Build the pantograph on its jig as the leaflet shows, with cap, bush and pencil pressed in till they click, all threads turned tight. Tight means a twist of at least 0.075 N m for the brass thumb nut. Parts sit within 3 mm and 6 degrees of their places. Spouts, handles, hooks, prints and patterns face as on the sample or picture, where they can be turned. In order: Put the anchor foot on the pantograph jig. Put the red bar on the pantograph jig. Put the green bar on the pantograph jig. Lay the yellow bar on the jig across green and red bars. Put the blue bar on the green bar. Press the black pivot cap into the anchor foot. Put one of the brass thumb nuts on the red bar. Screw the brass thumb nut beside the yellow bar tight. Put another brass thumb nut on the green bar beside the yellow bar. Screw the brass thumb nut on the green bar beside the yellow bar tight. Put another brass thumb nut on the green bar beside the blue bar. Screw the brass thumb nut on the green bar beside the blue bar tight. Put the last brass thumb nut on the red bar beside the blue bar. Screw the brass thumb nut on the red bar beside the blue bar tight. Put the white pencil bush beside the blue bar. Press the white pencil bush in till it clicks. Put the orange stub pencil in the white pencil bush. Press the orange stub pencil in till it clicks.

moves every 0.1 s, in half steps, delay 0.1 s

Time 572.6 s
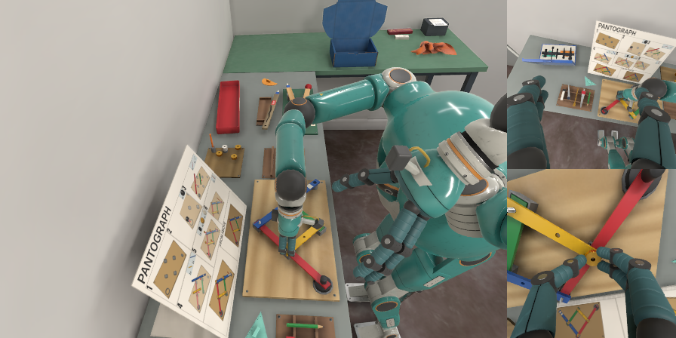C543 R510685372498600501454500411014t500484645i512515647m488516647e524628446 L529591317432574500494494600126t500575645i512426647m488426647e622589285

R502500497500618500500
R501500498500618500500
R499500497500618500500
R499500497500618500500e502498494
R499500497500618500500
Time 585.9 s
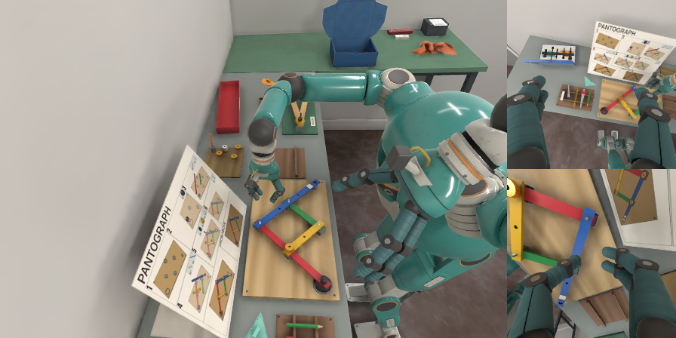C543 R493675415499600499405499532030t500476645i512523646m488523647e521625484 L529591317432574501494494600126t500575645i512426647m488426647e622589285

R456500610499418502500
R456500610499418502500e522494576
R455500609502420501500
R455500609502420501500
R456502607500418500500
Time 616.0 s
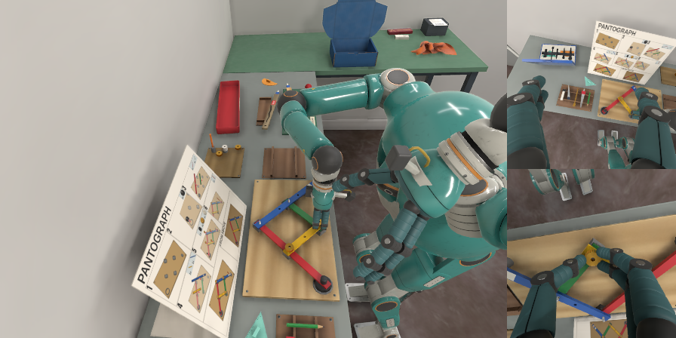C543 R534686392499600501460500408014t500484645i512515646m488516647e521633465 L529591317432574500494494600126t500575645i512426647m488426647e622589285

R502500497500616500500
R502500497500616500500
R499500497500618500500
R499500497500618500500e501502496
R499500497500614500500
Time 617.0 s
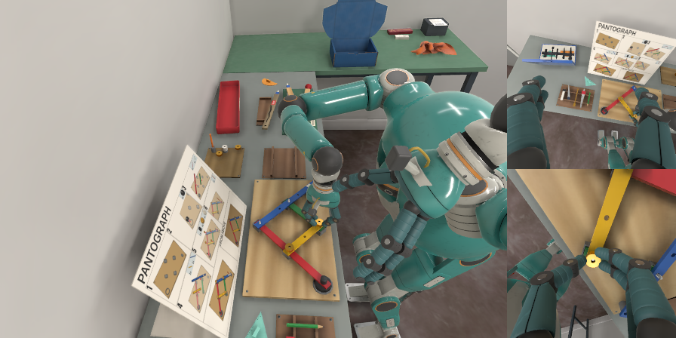C543 R534686391499600501414499551014t500484645i512513645m488518647e521636464 L529591317432574500494494600126t500575645i512426647m488426647e622589285

Ri500499500m500488496
Rt500505498m500491497
Rt500502499i500499500m500497499
Rt500499500i500501500m500501500
Rt500498500i500503500m500502500
Rt500497500i500504500m500503500
hold
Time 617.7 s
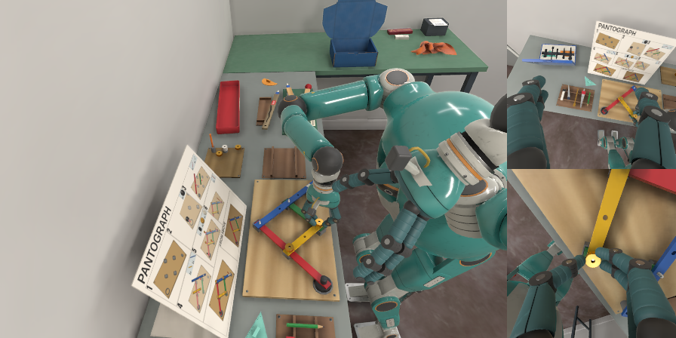C543 R534686391499600501414499551018t500482645i512515645m488520647e521636464 L529591317432574500494494600126t500575645i512426647m488426647e622589285

hold
hold
Rt500503501i500499501m500494499
Ri500498501m500493499
Rt500504500i500497501m500493499
Rt500501499i500501500m500499499
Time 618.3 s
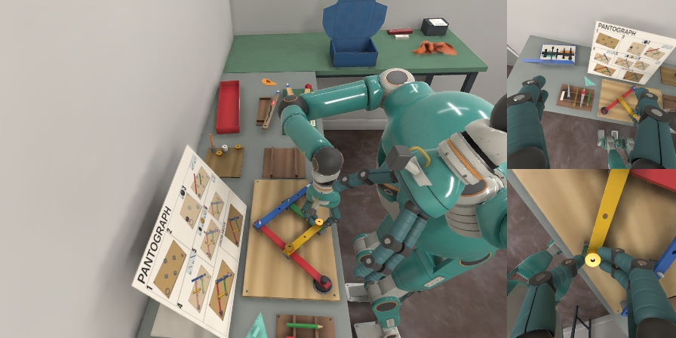C543 R534686391499600501414499551017t500482646i512516647m488518647e521636464 L529591317432574500494494600126t500575645i512426647m488426647e622589285

Rt500510496i500494498m500492497
Rt500519491i500486494m500485494
R501500498500502500500t500525488i500481492m500480492
R501502498500516500500t500523488
R500502500500530500500t500522489m500479491
R500504500500542500500m500478491
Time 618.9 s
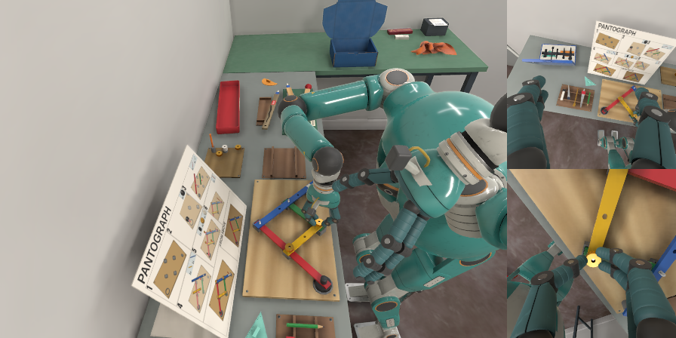C543 R534686391499600500418499558012t500487643i512514646m488518647e521636464 L529591317432574500494494600126t500575645i512426647m488426647e622589285

R502506501500548500500m500479491
R502508501503544499500
R500508500503534499500
R502508501501526498500
R502508501500516500500
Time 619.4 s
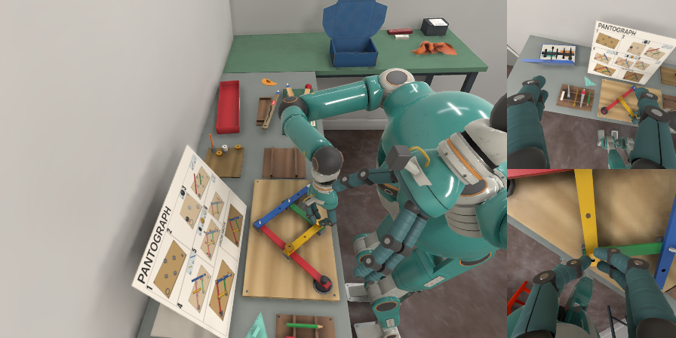C543 R534685391499600501443499582005t500491642i512511645m488516646e521637464 L529591317432574500494494600126t500575645i512426647m488426647e622589285

R502508501500510500500
hold
hold
R502510501503502499500t500516492m500481492
Rt500509496i500493496m500487495
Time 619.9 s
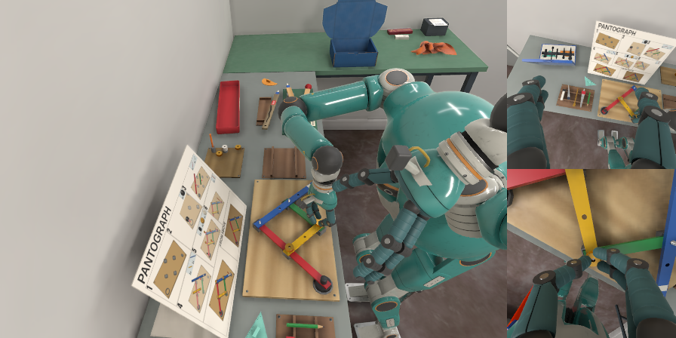C543 R534685391499600500448499585005t500491642i512510645m488516646e521637463 L529591317432574500494494600126t500575645i512426647m488426647e622589285

Rt500496501i500504500m500498499
Rt500487504i500511502m500506501
Rt500485504i500513502m500507501
Rt500483505m500507501
Rt500481505i500504500m500503500
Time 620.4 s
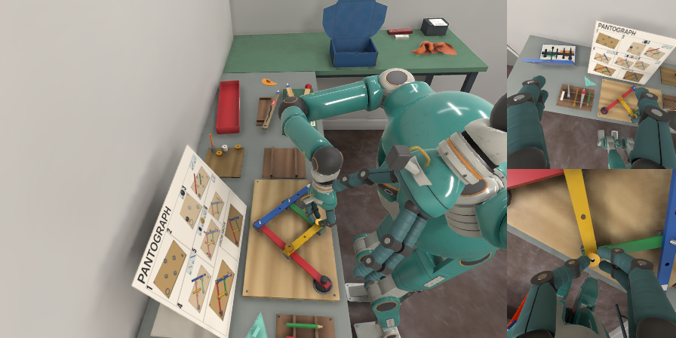C543 R534685391498600501448498586015t500488641i512520646m488521647e521637464 L529591317432574500494494600126t500575645i512426647m488426647e622589285

Rt500480506i500501500
R504510498t500478506
Rt500496501
Rt500506499
Rt500508498
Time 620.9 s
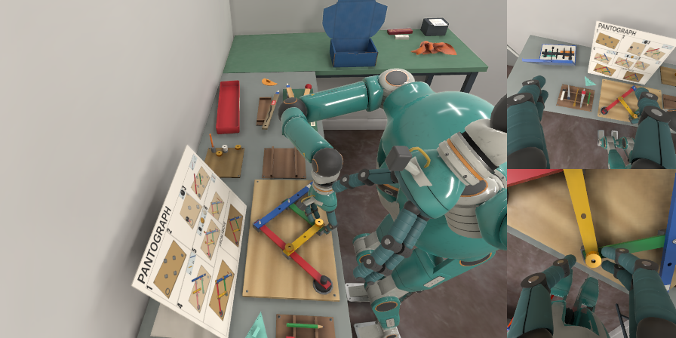C543 R534686391499600501448498586036t500469647i512523646m488523647e521638463 L529591317432574500494494600126t500575645i512426647m488426647e622589285

hold
R500498500
R500492500
R499480502500498500500
R496462507500492500500
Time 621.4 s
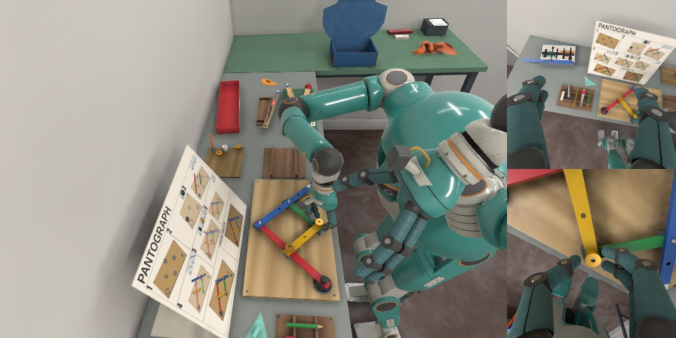C543 R534685391499600501448498585030t500476645i512523646m488523647e521637463 L529591317432574500494494600126t500575645i512426647m488426647e622589285

R491448518500482500500e494448520
R474456543500458500500e493440551
R459474566500434500500e497466577
R447490585498416499500e502494595
R441498593498404499500e510502602
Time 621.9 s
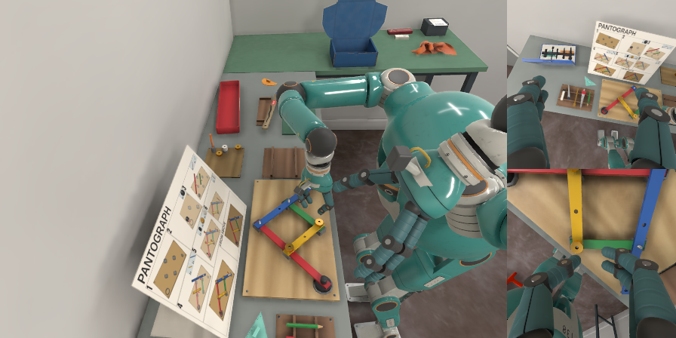C543 R528675402499600500420499560030t500476645i512523646m488523647e520627478 L529591317432574501494494600126t500575645i512426647m488426647e622589285

R441502597500400500500
R442498596499402502500
R443502594499404502500
R443500590500406500500
R445500588502406501500
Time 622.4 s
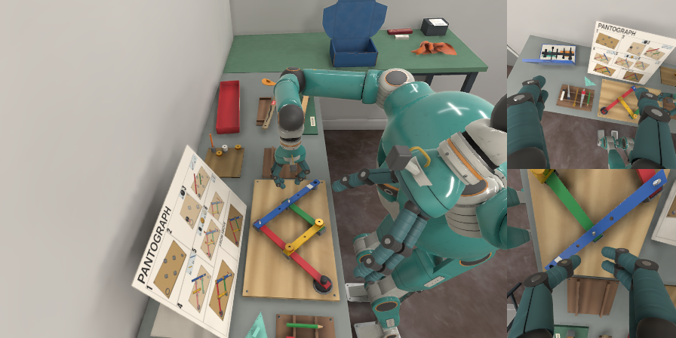C543 R512675428499600499403499476030t500476645i512523646m488523647e527629503 L529591317432574501494494600126t500575645i512426647m488426647e622589285

R445500588501406503500
R443502590501406503500e533492560
R443500590500406500500e531490551
R445500588500406500500e527492542
R443502587501406503500
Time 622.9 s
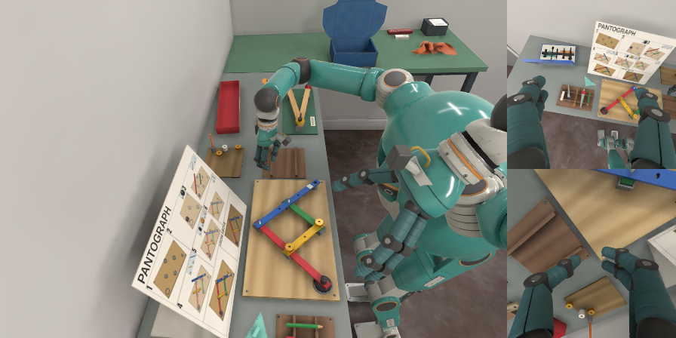C543 R497675452501600499455499411030t500476645i512523646m488523647e535627518 L529591317432574501494494600126t500575645i512426647m488426647e622589285

R443500587501408503500
R443500590501406503500
R445502588501406503500
R445502588501408503500
R445504588501408503500e508492510
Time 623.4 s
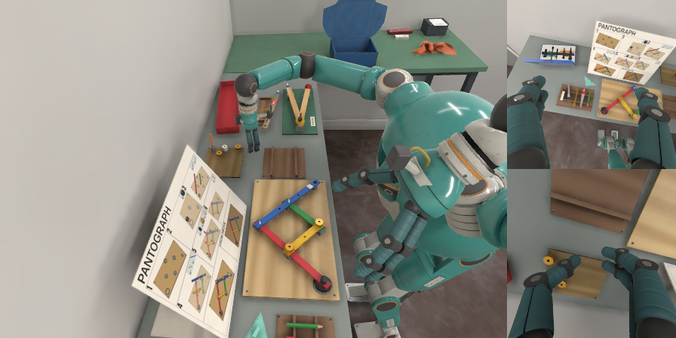C543 R482675477500600499538499408030t500476645i512523646m488523647e540627524 L529591317432574500494494600126t500575645i512426647m488426647e622589285

R446510586501410503500
R454518570501424503500
R466524552502442501500
R481520528502466501500
R493512510502486501500
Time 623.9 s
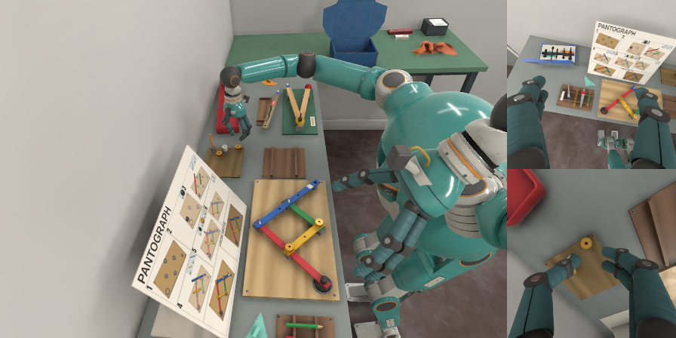C543 R471679496501600500587499451030t500476645i512523646m488523647e539628524 L529591317432574500494494600126t500575645i512426647m488426647e622589285

R499506502
hold
hold
hold
hold
R500504500497492501500
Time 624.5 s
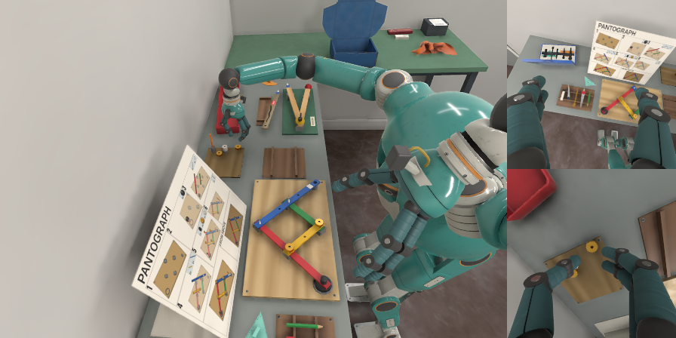C543 R470680496500600501589500454030t500476645i512523646m488523647e539628524 L529591317432574500494494600126t500575645i512426647m488426647e622589285

R499512502497482501500
R501528503500482500500
R499542502500486500500
R500548500500492500500
R500546500
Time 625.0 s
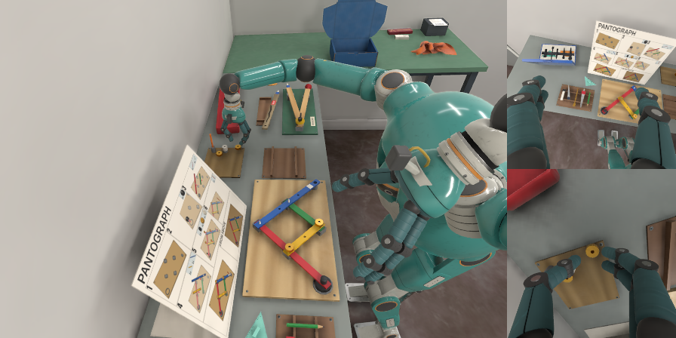C543 R470688497500600500594500466030t500476645i512523646m488523647e540632524 L529591317432574500494494600126t500575645i512426647m488426647e622589285

R501532498
R500518500
R498506499
R500504500
hold
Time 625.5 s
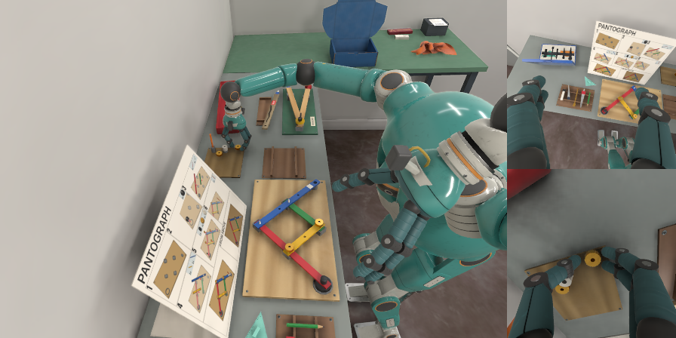C543 R470693497500600500594500466030t500476645i512523646m488523647e540634524 L529591317432574500494494600126t500575645i512426647m488426647e622589285

Rt500504500i500496500m500496500
Rt500505500i500495500m500495500
Rm500495500
Rt500505500i500495500m500495500
Rt500505500i500495500m500495500
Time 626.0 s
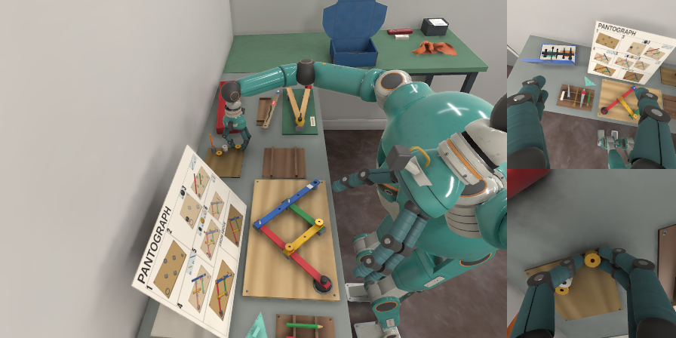C543 R470693497500600500594500466019t500481645i512518646m488518647e540634524 L529591317432574500494494600126t500575645i512426647m488426647e622589285

Rt500502500i500495500m500495500
Ri500499500m500499500
Rt500505498i500497499m500497498
Rt500510496i500495497m500494497
Rt500512496i500493497m500492497
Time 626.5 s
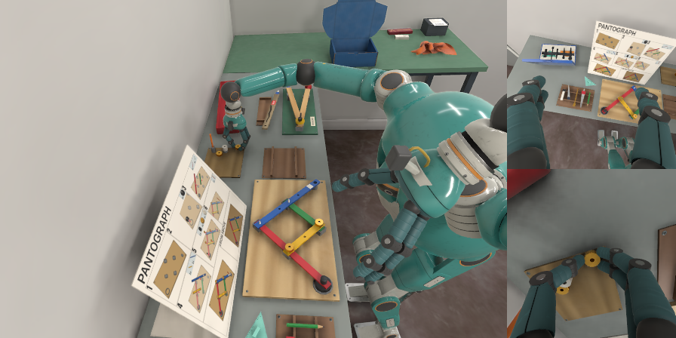C543 R470693497500600500594500466015t500483645i512515646m488516646e540634524 L529591317432574500494494600126t500575645i512426647m488426647e622589285

Ri500493497
Rm500492497
Ri500492497
hold
hold
R500492500
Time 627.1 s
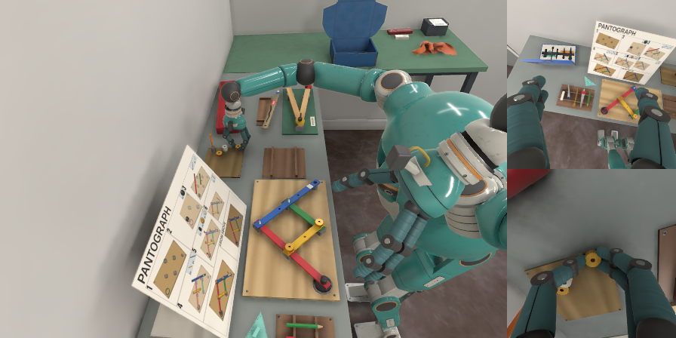C543 R470693497500600500594500466014t500484645i512515646m488515646e540634524 L529591317432574500494494600126t500575645i512426647m488426647e622589285

R501480498
R503458492500496500500
R508440484500490500500e502468501
R522428462500478500500e503462502
R536428438500468500500
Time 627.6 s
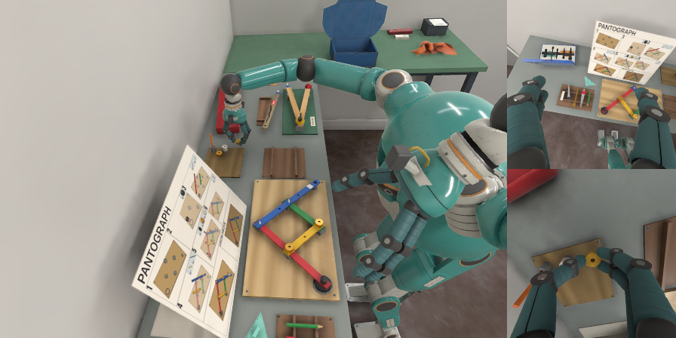C543 R473681492500600500597500474014t500484645i512515646m488515646e540628524 L529591317432574500494494600126t500575645i512426647m488426647e622589285

R548438416500458500500
R554448404500450500500
R555468398500446500500
R557488399500446500500
R558498397500446500500e474500466
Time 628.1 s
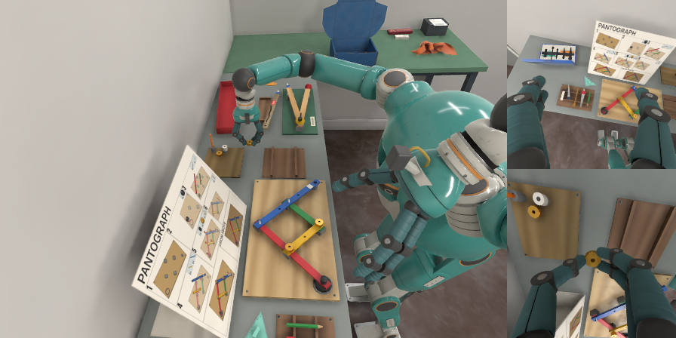C543 R486670467499600500598500519014t500484645i512515646m488515646e537625520 L529591317432574500494494600126t500575645i512426647m488426647e622589285

R557498399498448499500e474500464
R558500397498448499500
R555500398500448500500
R556500396500446500500
R555500398498448499500
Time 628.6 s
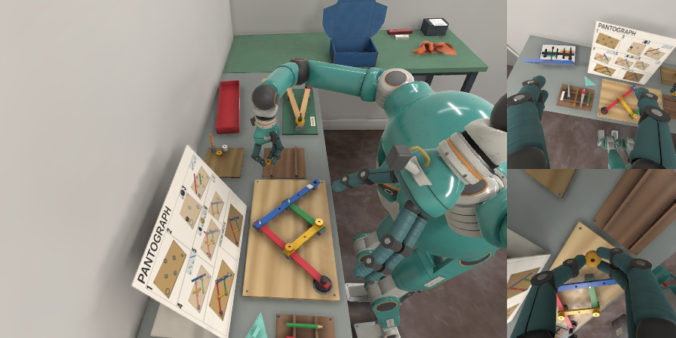C543 R501670439499600500577500564014t500484645i512515646m488515646e528626507 L529591317432574500494494600126t500575645i512426647m488426647e622589285

R556504400498448499500
R551508407500452500500
R541516426500462500500
R528522449498474499500e489508459
R515520474498486499500
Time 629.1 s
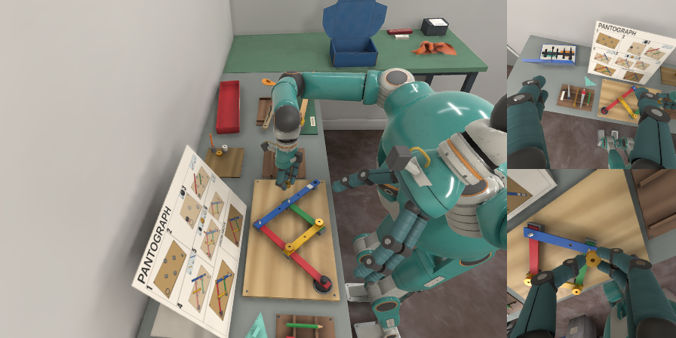C543 R513673417500600500547500588014t500484645i512515646m488515646e522629490 L529591317432574500494494600126t500575645i512426647m488426647e622589285

R505512489
hold
hold
hold
hold
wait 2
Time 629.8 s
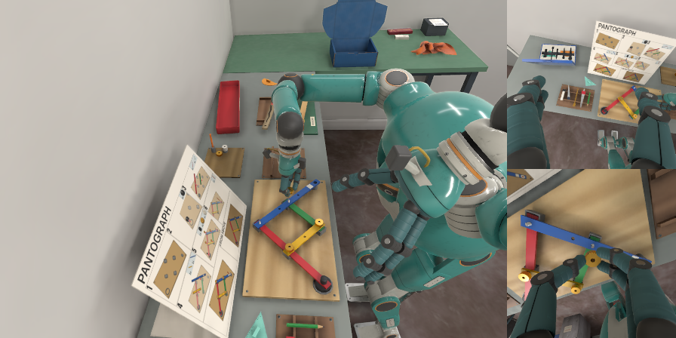C543 R514675415500600500545500589014t500484645i512515646m488515646e522630489 L529591317432574500494494600126t500575645i512426647m488426647e622589285

hold
R499504502
R498508503499500502500
R498518503
R499528502497500501500
R500532500
R499528502499500502500
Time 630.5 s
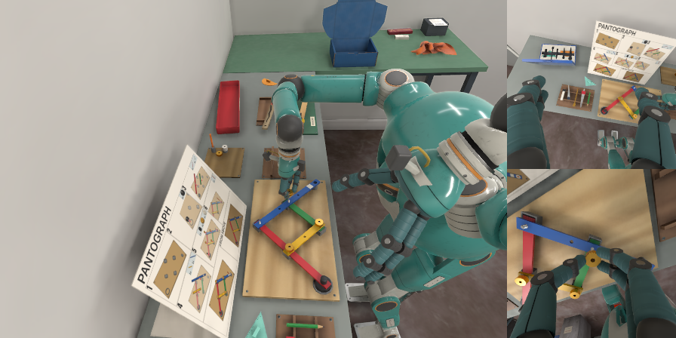C543 R514680416499600499545502589014t500484645i512515646m488515646e523633490 L529591317432574500494494600126t500575645i512426647m488426647e622589285

R498520499
R498514499
R499508497
R502504497
R506502499
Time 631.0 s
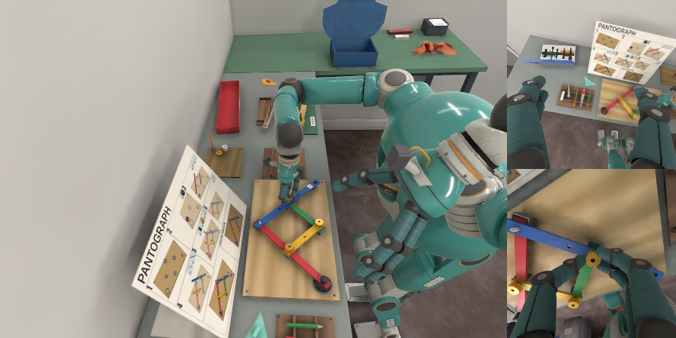C543 R513684415499600498545502589014t500484645i512515646m488515646e523635490 L529591317432574500494494600126t500575645i512426647m488426647e622589285

R506504502
R501504506
hold
R497500501
R497500498
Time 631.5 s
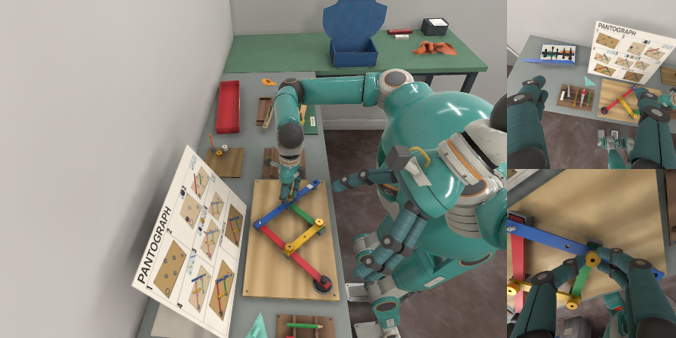C543 R514685416499600498545502589014t500484645i512515646m488515646e523635491 L529591317432574500494494600126t500575645i512426647m488426647e622589285

hold
R499502497
R501504498
R502506501
hold
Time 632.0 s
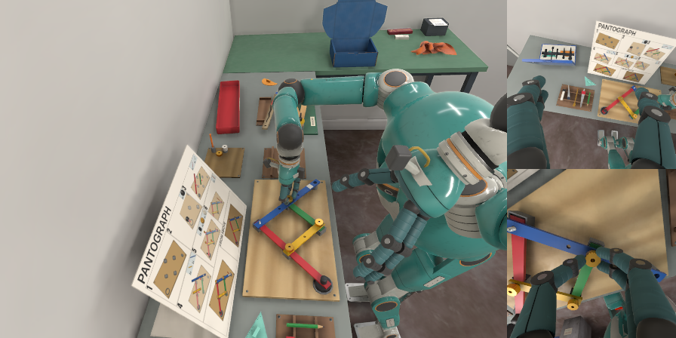C543 R514685416499600498545502589014t500484645i512515646m488515646e523636490 L529591317432574500494494600126t500575645i512426647m488426647e622589285

R499504502
hold
hold
Rt500511495i500494498m500493498
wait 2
R499502502500528500500
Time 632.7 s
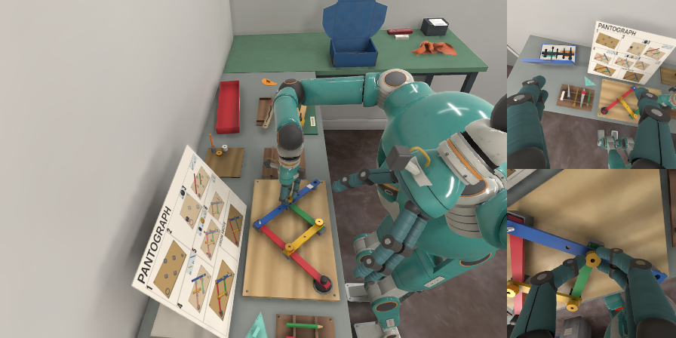C543 R514686416499600498545502589014t500484645i512515646m488515646e523636491 L529591317432574500494494600126t500575645i512426647m488426647e622589285

R499500502500560500500
R499500502500590500500
R499500502502608501500
R499500502503616499500
R500500500500618500500
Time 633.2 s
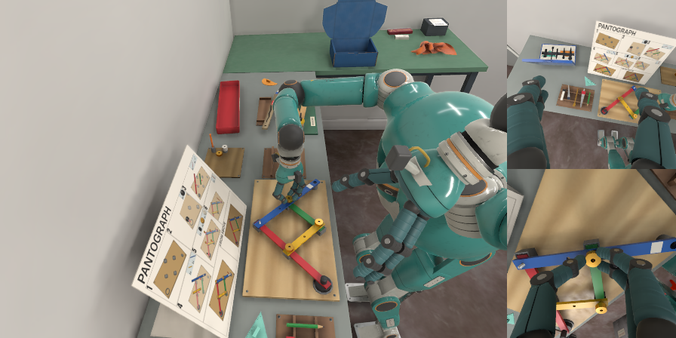C543 R513686416497600500592503538014t500484645i512515646m488515646e523637490 L529591317432574500494494600126t500575645i512426647m488426647e622589285

R502500501500618500500e501502496
R502500501500618500500
R502500501500616500500e499494494
R503502499502616501500e497482498
R503500499502618501500
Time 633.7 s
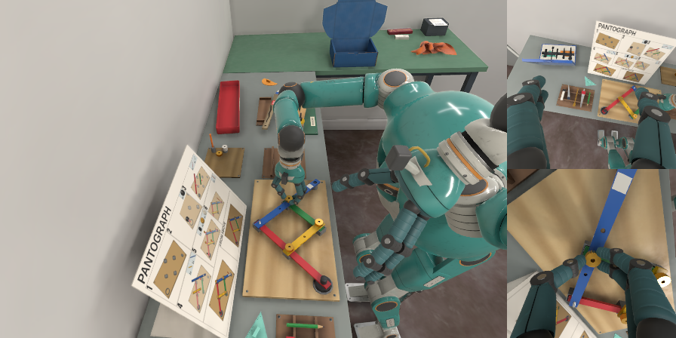C543 R514686416498600502576503436014t500484645i512515646m488515646e523636489 L529591317432574500494494600126t500575645i512426647m488426647e622589285

R503500499500618500500
R501502498500618500500
R501502498500614500500t500508497i500495498m500494498
R501500498500598500500t500503499i500498499m500498499e501502498
R500500500500576500500t500499500i500501500m500501500
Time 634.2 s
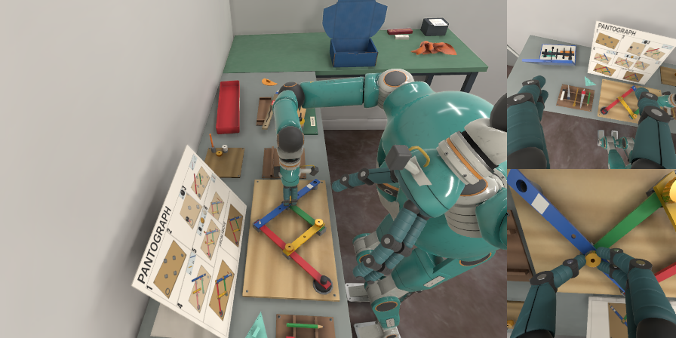C543 R514686416500600503481503402014t500484645i512515646m488515646e523638488 L529591317432574500494494600126t500575645i512426647m488426647e622589285

R500500500502544501500t500498500i500502500m500502500
R500502500500516500500t500497500i500504500m500503500
R500500500t500496500i500505500m500504500
R500500500500500500500m500504500
hold
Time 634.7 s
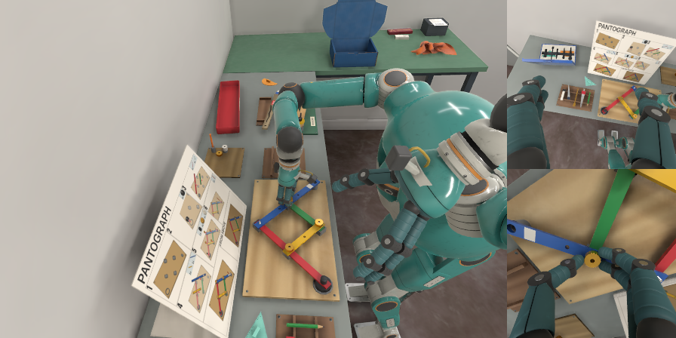C543 R514686416500600503455503411023t500479645i512520646m488519646e523638488 L529591317432574500494494600126t500575645i512426647m488426647e622589285

R500500500t500499500m500502500
Rt500499500i500501500
Rt500499500
R500500500500498500500
R501496503497486501500
R501494503494468501500
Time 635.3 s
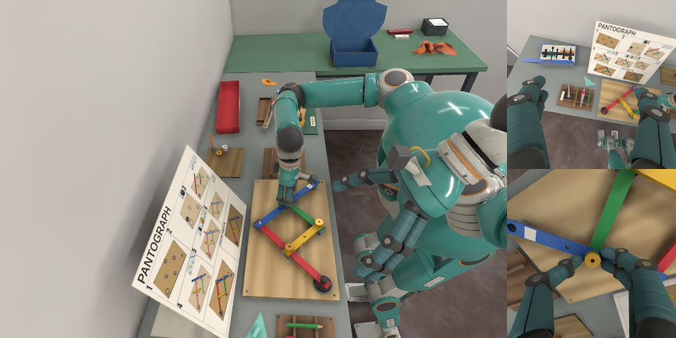C543 R514686416500600503459503409027t500477645i512522646m488522646e523638488 L529591317432574500494494600126t500575645i512426647m488426647e622589285

R501496503494436501500
R499498502497404501500
R497500501500388500500
R497500501500384500500
R498500499500384500500e497488501
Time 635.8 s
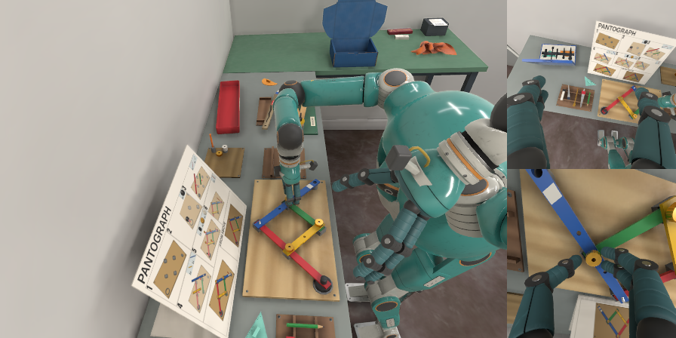C543 R514685417499600501541501409027t500477645i512522646m488522646e523637490 L529591317432574500494494600126t500575645i512426647m488426647e622589285

R498500499500384500500
R498500499500382500500
R497498498499382502500
R499500497499382502500
R499500497500384500500
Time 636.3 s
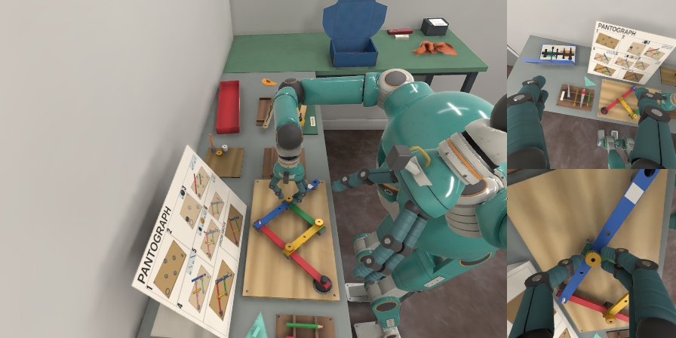C543 R513685416499600500600501493027t500477645i512522646m488522646e523635490 L529591317432574500494494600126t500575645i512426647m488426647e622589285

R499500497500382500500e499488497
R501500498500382500500
R501500498500384500500
R501502498500392500500
R501500498499420502500
